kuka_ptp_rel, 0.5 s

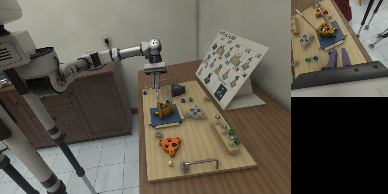R joints -63 81 87 95 56 95 91, 674 17 105, -38 -56 -74, -82 58 -1, 15. Torso joints 601. Base. Camera 377 -665 504, 27 81 -52, 90 -41 -17

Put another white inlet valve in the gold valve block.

PTP_REL {A1 -11.81, A2 -5.56, A3 0.42, A4 -11.36, A5 -4.73, A6 0.85, A7 3.41}
GRIP(22.7)
